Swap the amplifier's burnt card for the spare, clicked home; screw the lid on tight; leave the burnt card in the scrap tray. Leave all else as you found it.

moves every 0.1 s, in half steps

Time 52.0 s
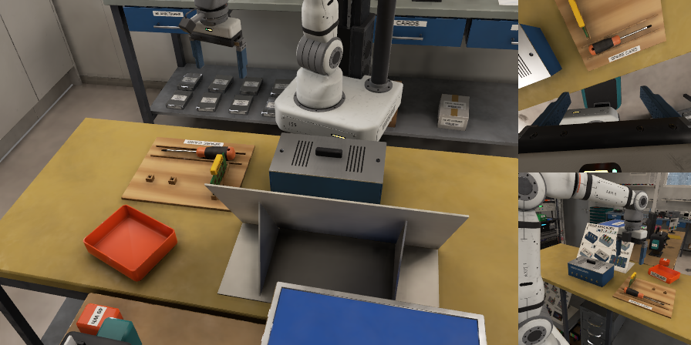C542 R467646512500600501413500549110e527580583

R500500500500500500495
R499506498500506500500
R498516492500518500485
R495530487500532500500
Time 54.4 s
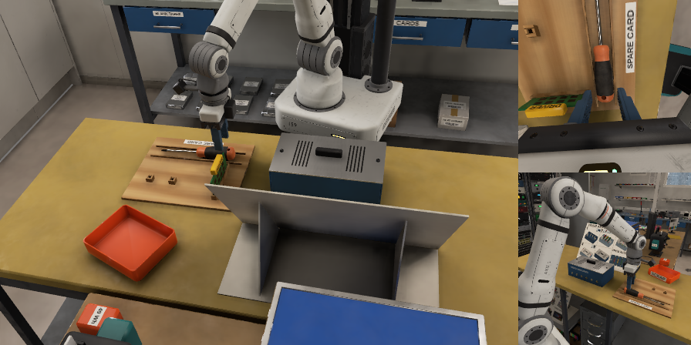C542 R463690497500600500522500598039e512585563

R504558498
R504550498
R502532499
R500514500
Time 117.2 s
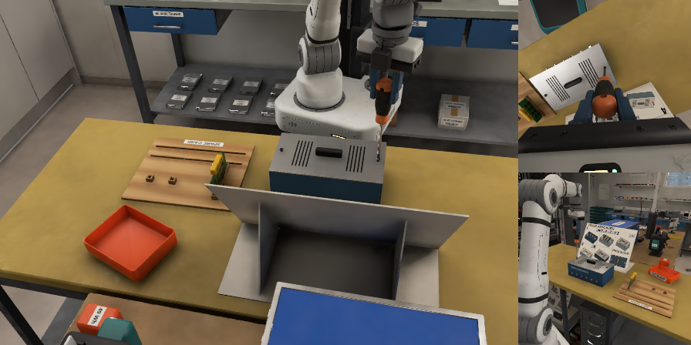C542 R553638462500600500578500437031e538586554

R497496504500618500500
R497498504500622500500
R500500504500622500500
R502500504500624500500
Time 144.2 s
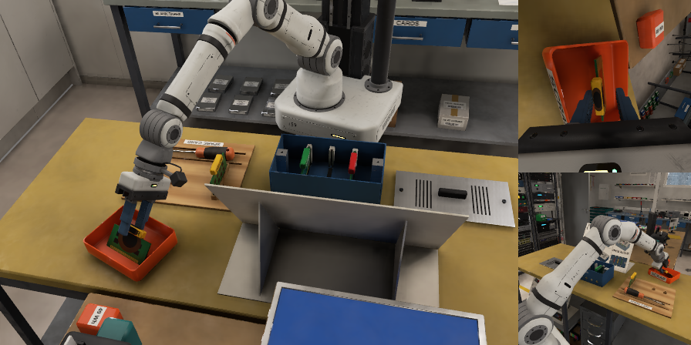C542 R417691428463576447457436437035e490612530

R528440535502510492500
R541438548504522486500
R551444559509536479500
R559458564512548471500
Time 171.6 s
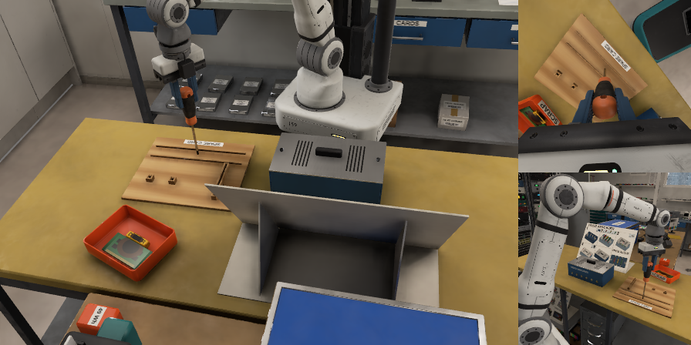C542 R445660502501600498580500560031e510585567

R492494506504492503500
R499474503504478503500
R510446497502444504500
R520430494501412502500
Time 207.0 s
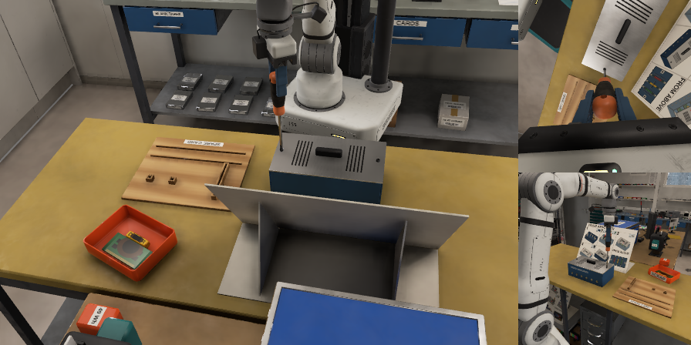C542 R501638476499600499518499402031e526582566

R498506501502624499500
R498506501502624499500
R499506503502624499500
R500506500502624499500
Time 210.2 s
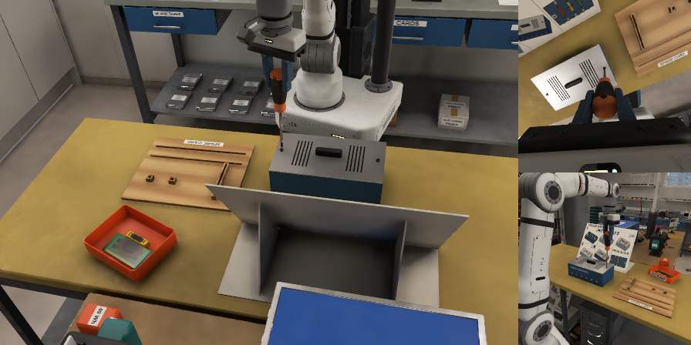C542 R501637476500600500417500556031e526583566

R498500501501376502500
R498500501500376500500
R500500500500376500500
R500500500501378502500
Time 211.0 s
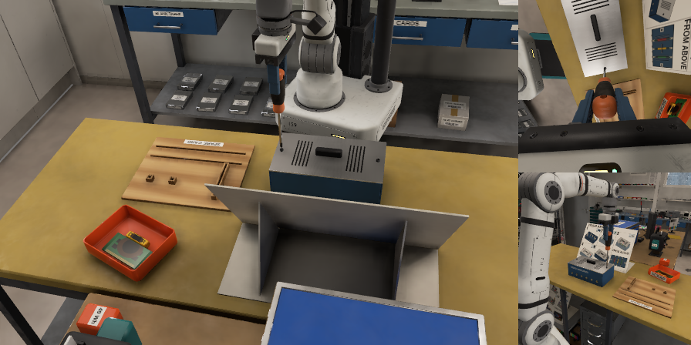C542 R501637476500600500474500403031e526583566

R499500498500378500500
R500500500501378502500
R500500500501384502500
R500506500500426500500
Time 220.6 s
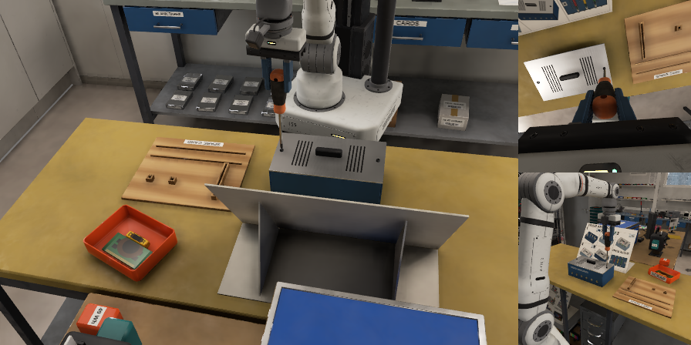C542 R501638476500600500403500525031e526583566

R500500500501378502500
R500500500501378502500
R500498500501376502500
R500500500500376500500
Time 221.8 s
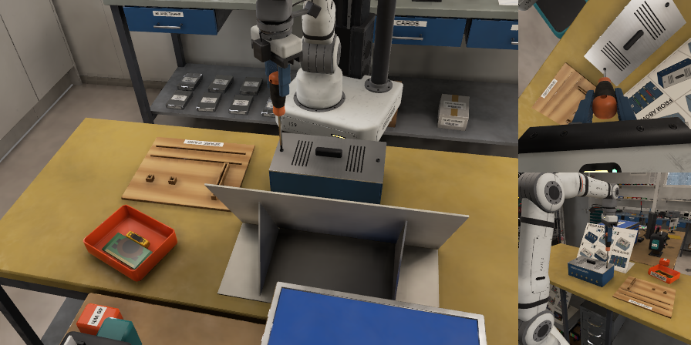C542 R501639476500600500558500419031e526583566

R500508500500546500500
R500508500502596499500
R500506500502620499500
R498506501502624499500
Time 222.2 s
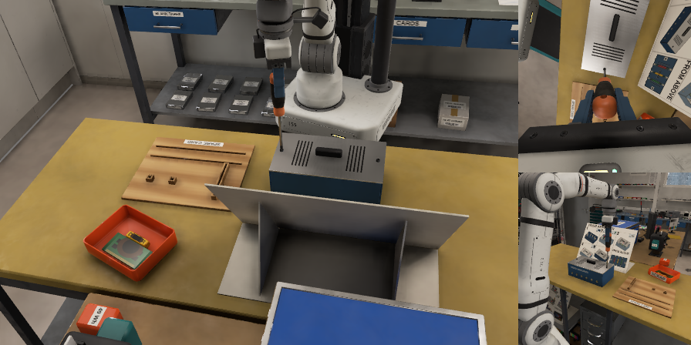C542 R501639476499600500507500400031e526583566

R498506501502624499500
R498506501502626499500
R501506502502626499500
R501506502502626499500
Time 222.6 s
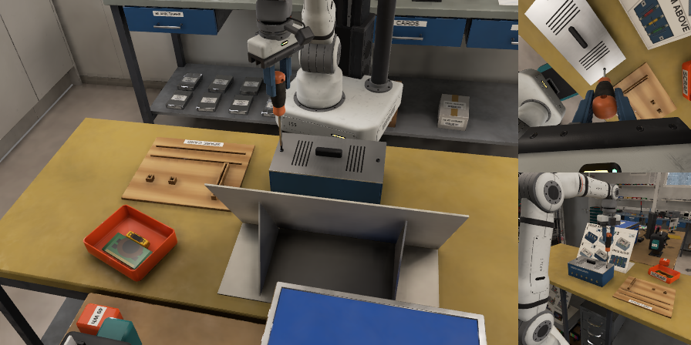C542 R501639476500600499419499441031e526582566

R500506500502626499500
R498506501502626499500
R498506501502626499500
R501506502502626499500
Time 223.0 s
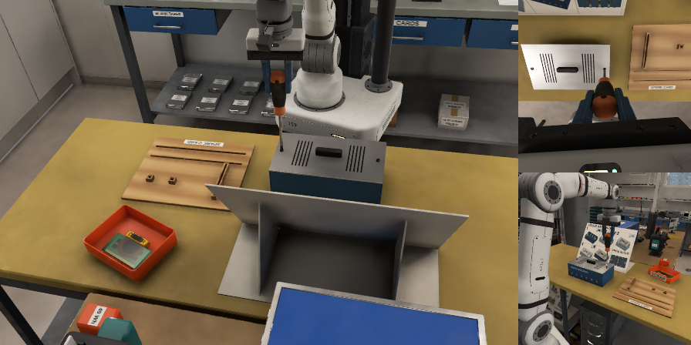C542 R501639476500600499403500526031e526582566

R501506502502626499500
R501506502502624499500
R500506500502624499500
R500506500502626499500
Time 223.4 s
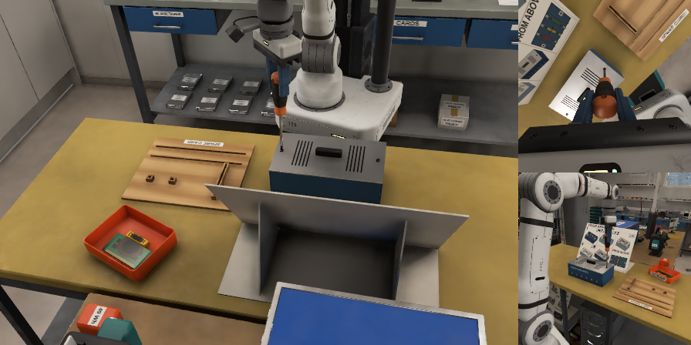C542 R501639476499600499460500591031e526582566

R500506500502626499500
R500506500501626497500
R500506500501626497500
R500506500502626499500
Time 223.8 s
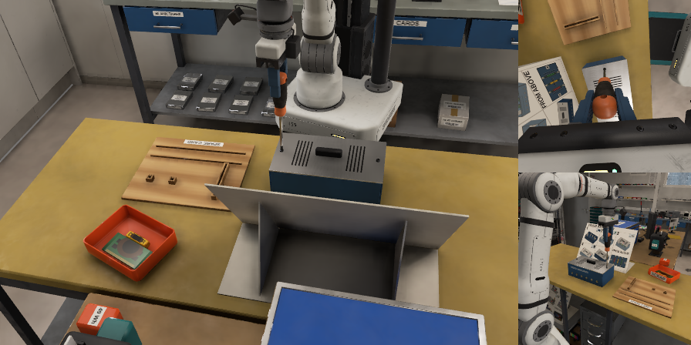C542 R501639476499600499546501589031e526582566

R500506500502626499500
R500506500501618497500
R500500500502576499500
R500494500502522499500
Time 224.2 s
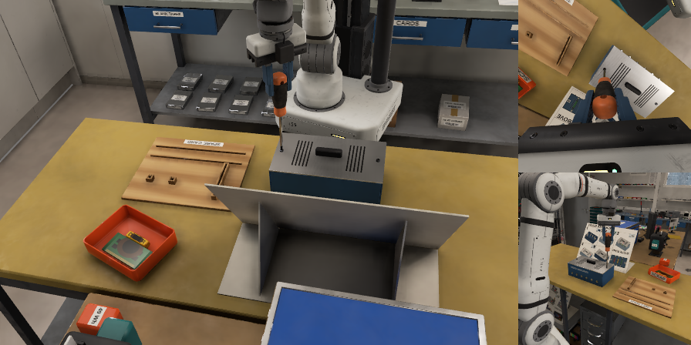C542 R501639476499600500591501542031e526583566

R501492502502456499500
R499492503500406500500
R501496502500382500500
R500498500501378502500
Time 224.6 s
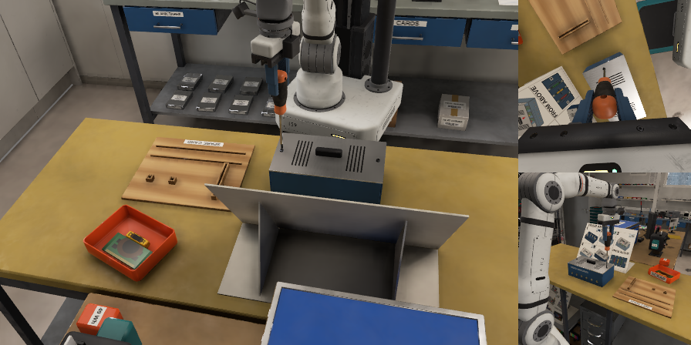C542 R501638476500600500546500589031e526583566

R500500500501378502500
R500500500500378500500
R501500502502376499500
R499500503500376500500
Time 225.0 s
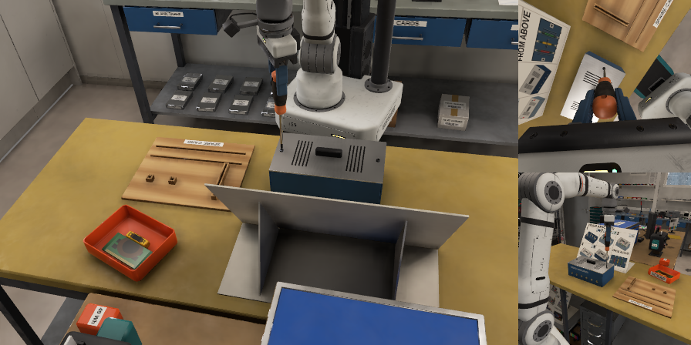C542 R501638476500600500459500591031e526583566

R498500501500376500500
R498500501501378502500
R499500498501378502500
R500500500501376502500
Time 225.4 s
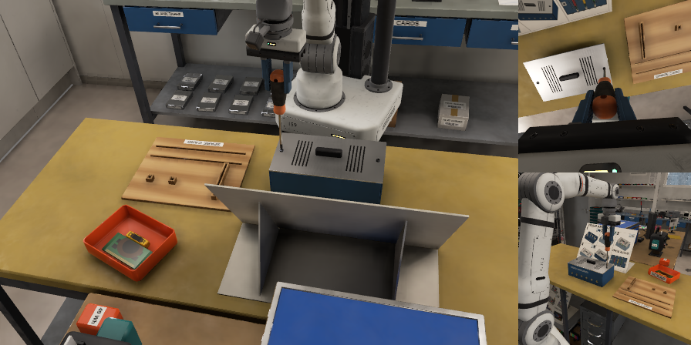C542 R501638476499600500403499526031e526583566

R500498500500376500500
R500498500500376500500
R500500500501378502500
R500500500501378502500
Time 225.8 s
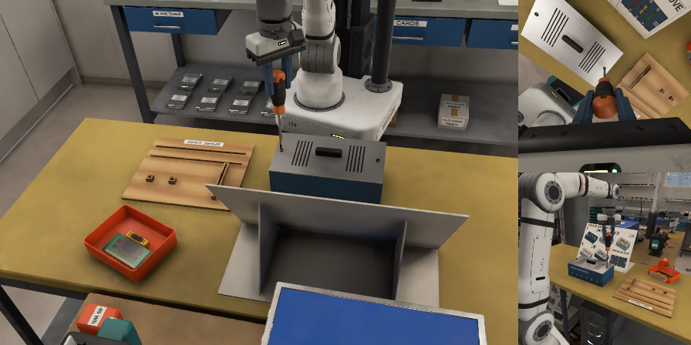C542 R501638476499600500419499441031e526583566

R500500500500376500500
R500500500500376500500
R500500500501376502500
R500498500501378502500
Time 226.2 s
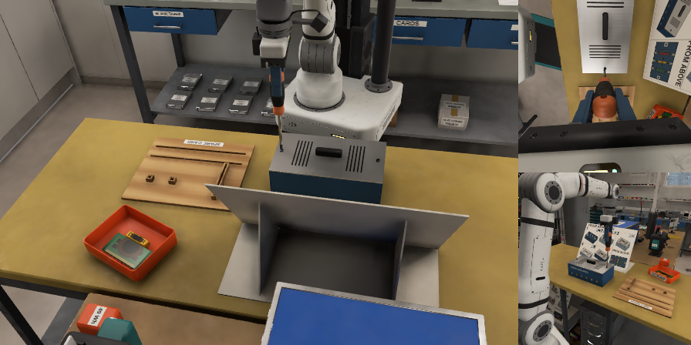C542 R501638476499600500496500400031e526583566

R500498500500378500500
R500500500500384500500
R500506500500426500500
R502510499500472500500
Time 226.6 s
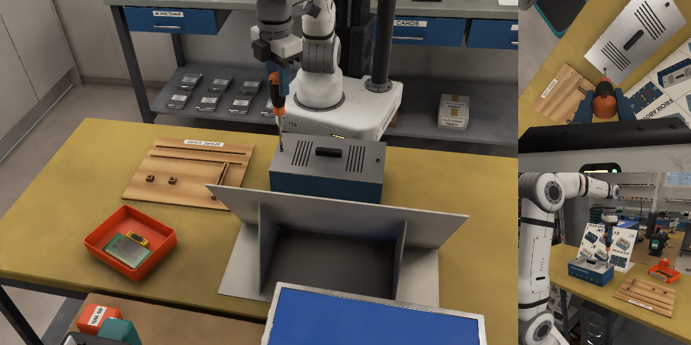C542 R501639476500600500558500419031e526583566

R500508500
R500508500
hold
R500508500
R500508500502508499500
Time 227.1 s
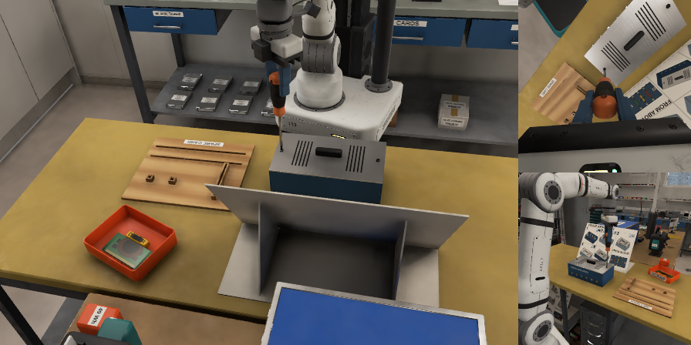C542 R501639476499600499558500419031e526583566

R500508500502550499500
R500508500502596499500
R500504500502620499500
R498506501502624499500
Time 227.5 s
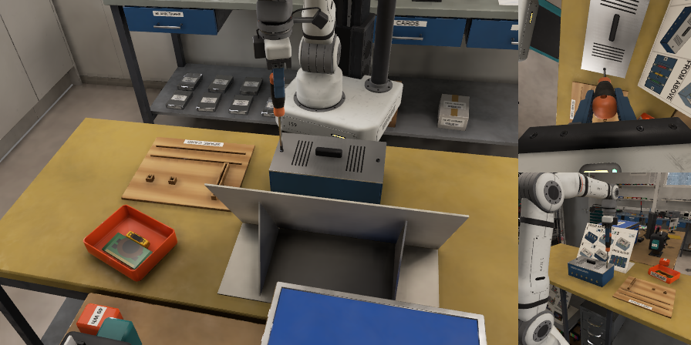C542 R501639476499600499495499400031e526583566

R498506501502624499500
R498506501502626499500
R500506500502626499500
R500506500502626499500
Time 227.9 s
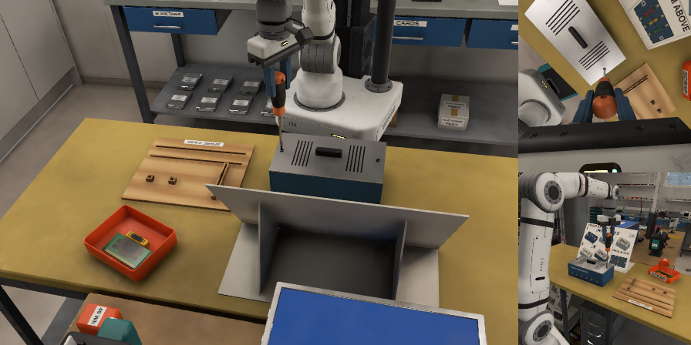C542 R501639476500600499426499432031e526583566

R500506500502626499500
R500506500502626499500
R501506502502624499500
R501506502502624499500
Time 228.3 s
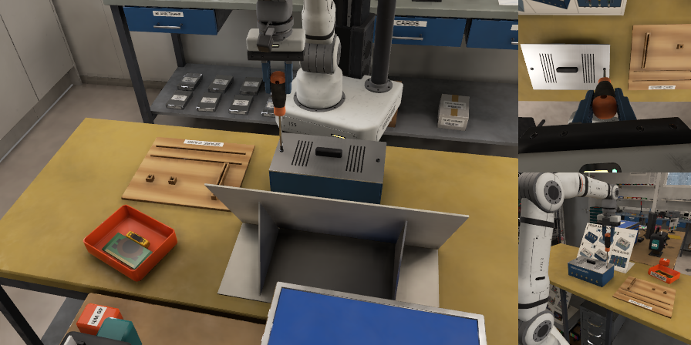C542 R501639476499600499403500526031e526583566

R501506502502626499500
R500504500502626499500
R500504500502626499500
R500506500501624497500
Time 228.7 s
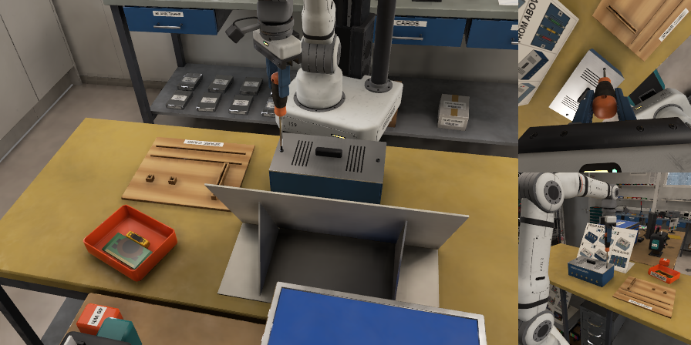C542 R501639476499600500460500592031e526583566

R500504500501624497500
R500504500502626499500
R500504500502626499500
R501506502500626500500
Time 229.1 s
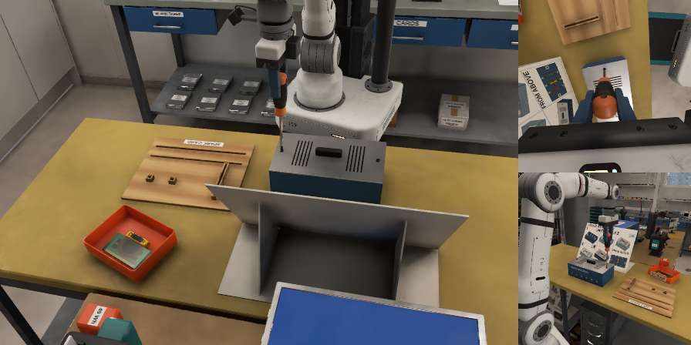C542 R501639476499600500546501589031e526583566

R500506500500626500500
R500504500502616499500
R499498498502576499500
R500492500502522499500
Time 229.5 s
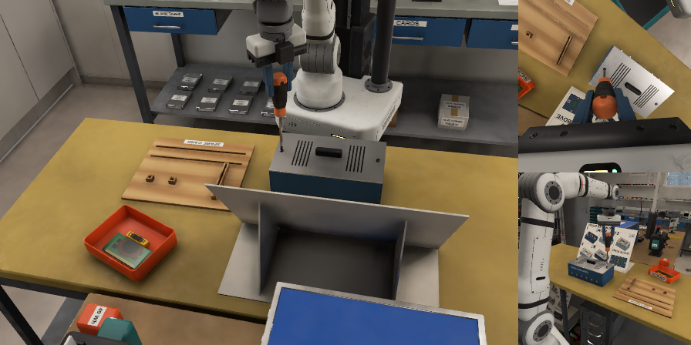C542 R501639476499600500591500542031e526583566

R501490502500458500500
R501494502500406500500
R499498503500382500500
R500498500500378500500
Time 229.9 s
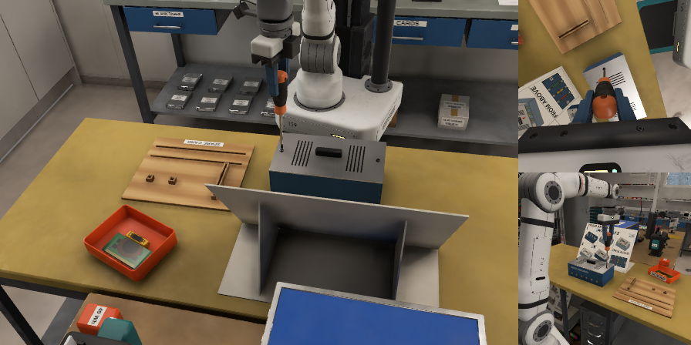C542 R501638476500600500555500583031e526583566

R500500500501378502500
R500500500501376502500
R498500501502376499500
R498498501502376499500
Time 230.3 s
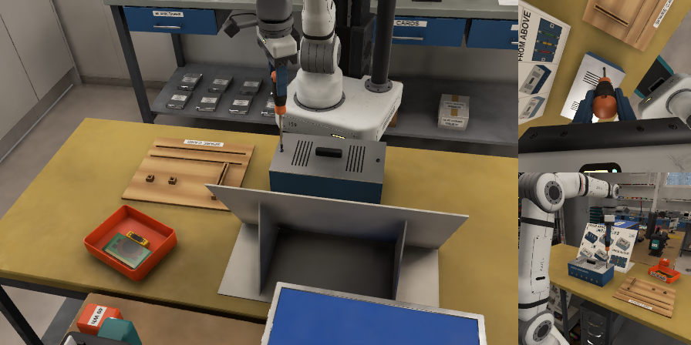C542 R501638476500600500459500591031e526583566

R500500500500378500500
R500500500500378500500
R500500500501376502500
R498500501501376502500
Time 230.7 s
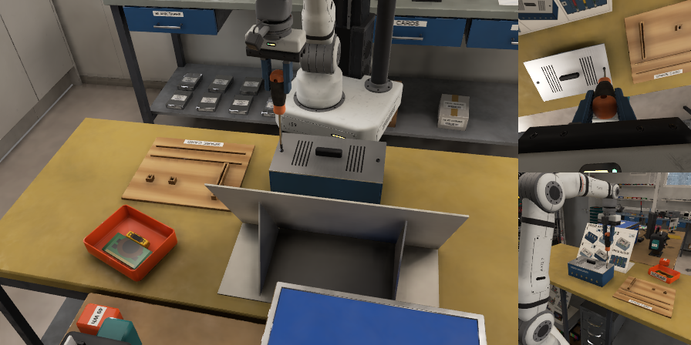C542 R501638476500600501407500536031e526583565

R501498502500376500500
R500498500500378500500
R500500500500378500500
R500500500500376500500
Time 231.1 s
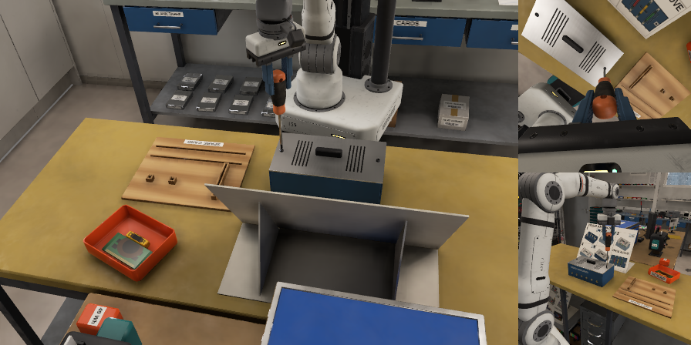C542 R501638476500600500419500441031e526583566

R500500500500376500500
R500498500501376502500
R500500500501378502500
R500500500500378500500
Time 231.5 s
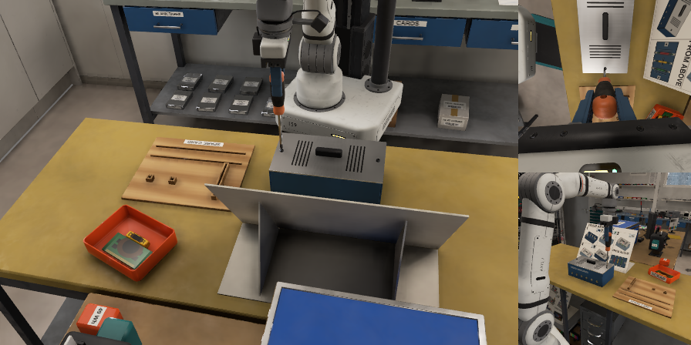C542 R501638476499600501496501400031e526583565

R500500500500376500500
R500500500500384500500
R500506500500426500500
R500510500500472500500
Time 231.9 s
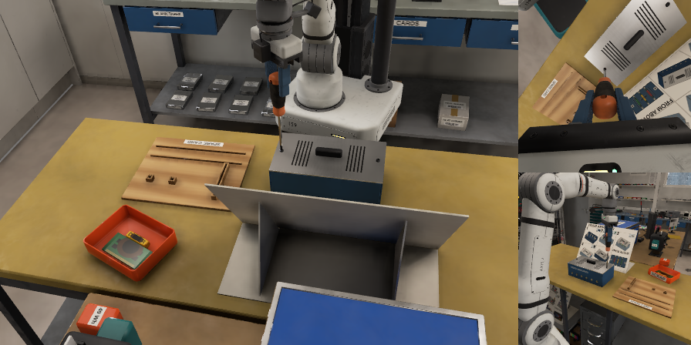C542 R501639476499600500557501418031e526583566

R500508500
hold
hold
R500508500500550500500
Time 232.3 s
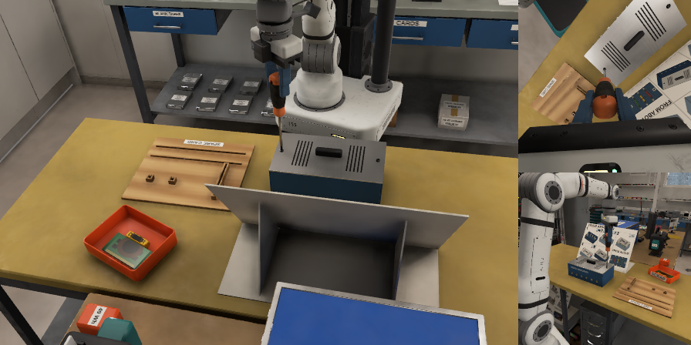C542 R501639476500600500559500419031e526583566

R498510501500600500500
R498508501502622499500
R499508498502624499500
R500508500502626499500
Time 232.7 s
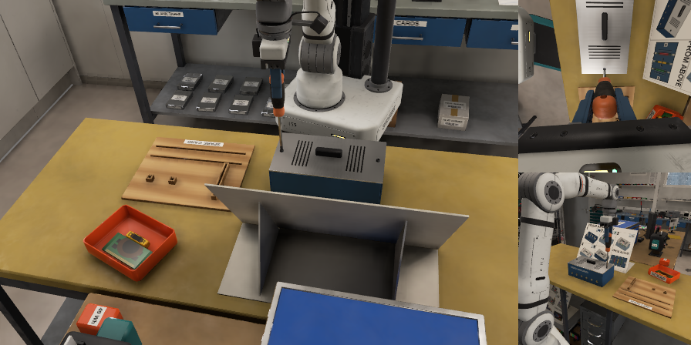C542 R501639476500600500474500403031e526583566

R500508500502626499500
R498508501502626499500
R498508501502622499500
R500508500502604499500
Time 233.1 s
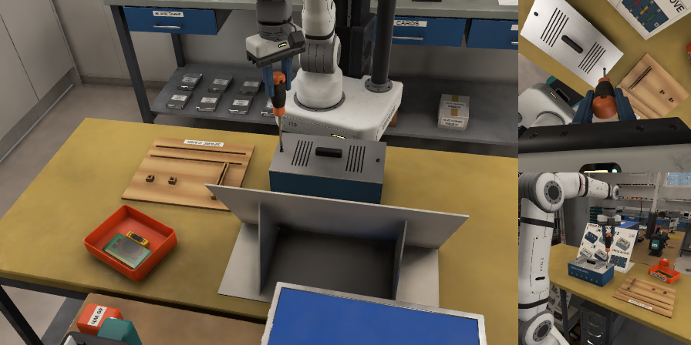C542 R501639476500600499409499458031e526583566

R500508500502586499500
R500508500502576499500
R500508500502576499500
R500508500502576499500
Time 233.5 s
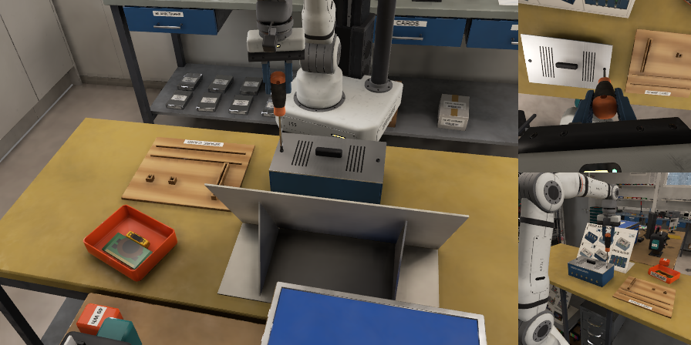C542 R501639476500600499400500504031e526583566

R500508500502572499500
R500508500502556499500
R500508500502538499500
R500508500502530499500
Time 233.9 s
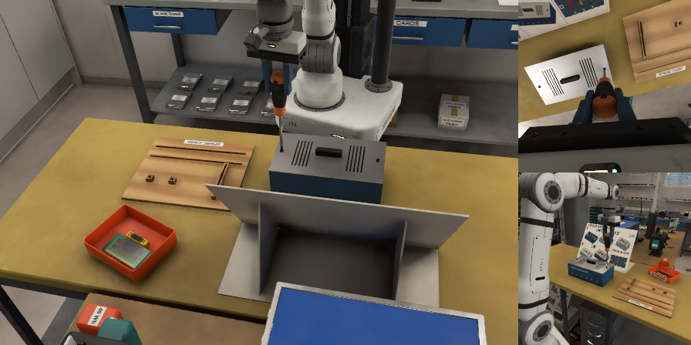C542 R501639476500600499409500541031e526583566

R500508500502528499500
R500508500502528499500
R500508500502528499500
R500500500500494500500
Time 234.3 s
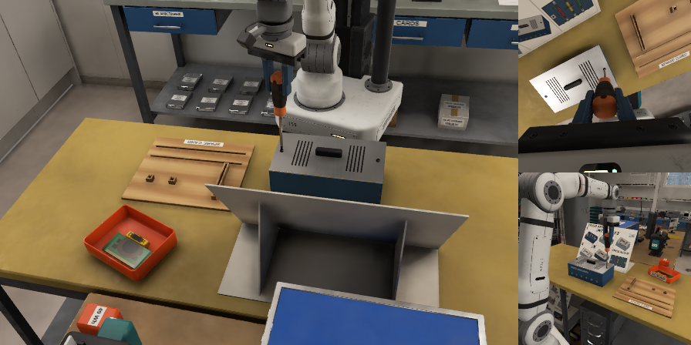C542 R501639476499600499417500557031e526583566

hold
hold
hold
hold
R500490500
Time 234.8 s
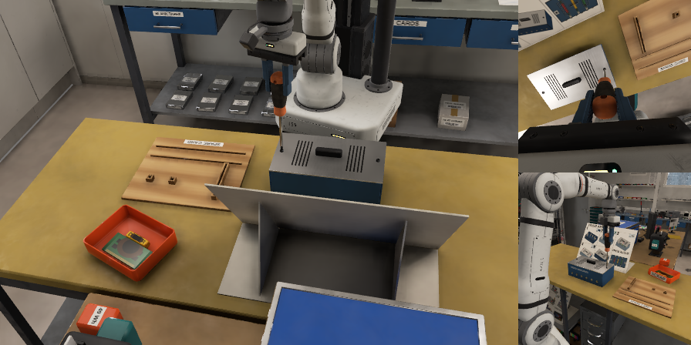C542 R501639476500600499414500550031e526582566

R500480500
R498466501
R493458504500504500500
R460464514500514500500
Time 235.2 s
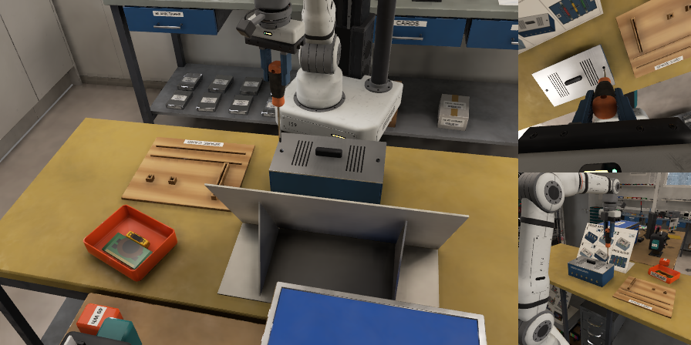C542 R499632476499600499415500552031e526583566

R425476529500528500500
R399490540500538500500
R387496544500542500500
R384500546500542500500
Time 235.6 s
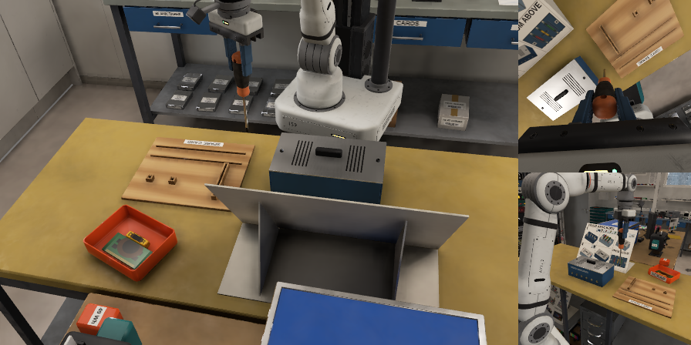C542 R481630483500600499429501571031e522583567

R382500547503544501500
R384504546503546501500
R384510546501546502500
R386522545500548500500
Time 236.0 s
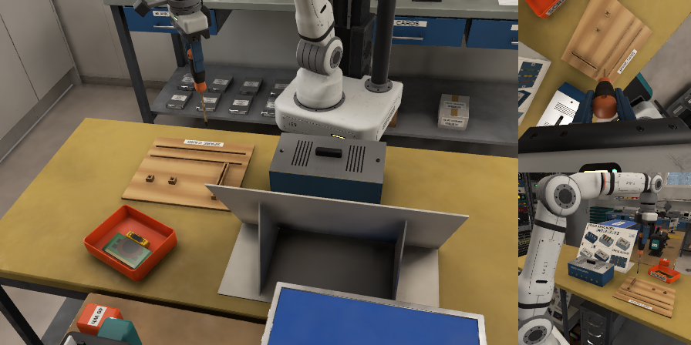C542 R453631494500600500459500591031e514584565

R388536546500552500500
R394552540501554502500
R400564537501554502500
R410568534501552502500
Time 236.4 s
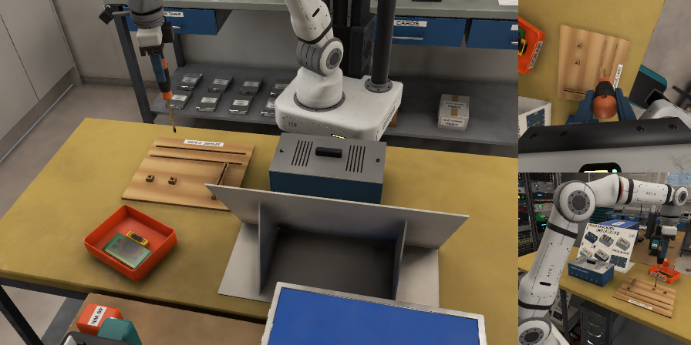C542 R434641501500600500492500600031e503588563

R418566532500548500500
R439552526500538500500
R459534517501526502500
R481516508501512502500
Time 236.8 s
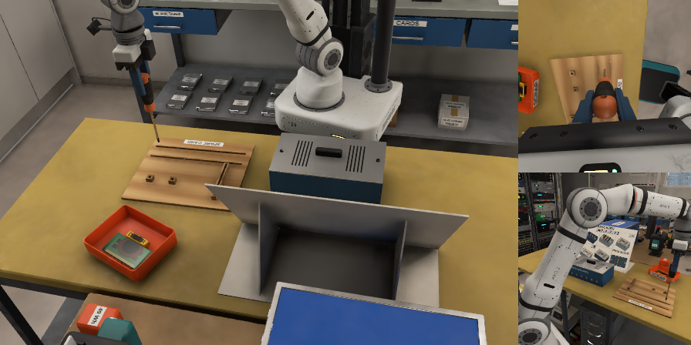C542 R421652507500600500520500598031e495591562

hold
hold
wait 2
R500514500
R500528500
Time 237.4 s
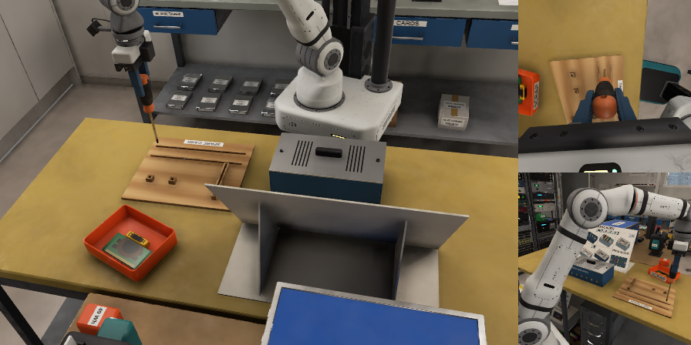C542 R420654507500600500522500598031e495591562

R500534500
R501530502
R501522502498500501500
R504516500
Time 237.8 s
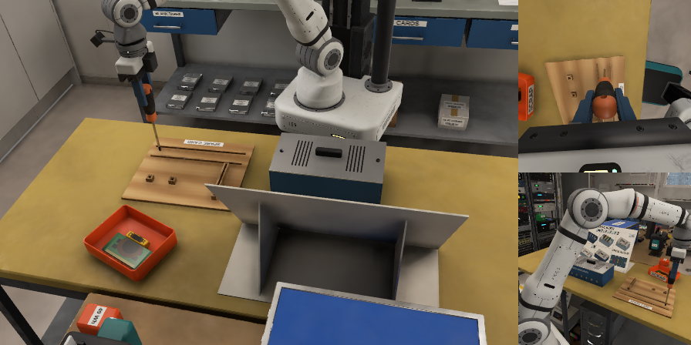C542 R420660507500600500522500598031e495591562

R524510494
R547512486
R571518480500500496500
R586528479
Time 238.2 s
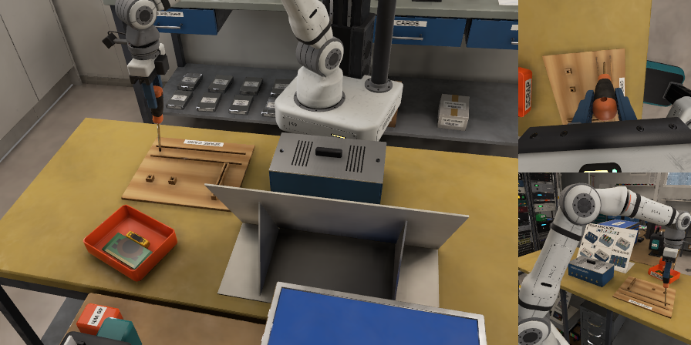C542 R426661506497600500522500598032e501588563

R594542477
R594552477
R588564478
R583574481
